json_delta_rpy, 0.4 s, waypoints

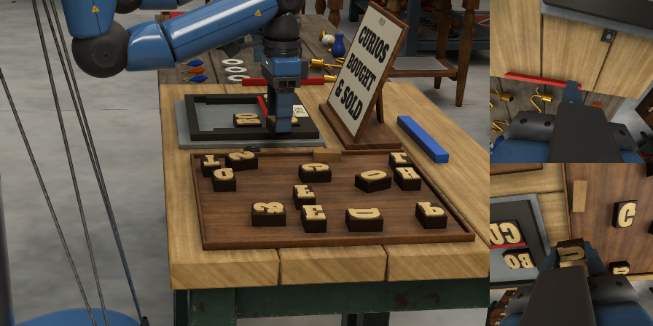R 440 -203 75, 0 -1 -100, -3 -100 1, 49. L 520 250 82, 0 0 -100, -99 13 0, 0. Base. Camera 39 -1546 536, 23 90 -36, 97 -24 2

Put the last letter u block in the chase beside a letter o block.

{"right": {"position": {"x": -6.5, "y": 86.2, "z": -0.2}, "rotation": {"roll": 0.2, "pitch": 0.0, "yaw": -41.8}, "grip": 0.41}, "left": {"position": {"x": 0.0, "y": 0.1, "z": 0.0}}, "base": {"forward": 0.1, "left": -0.1, "turn_left": 0.0}}
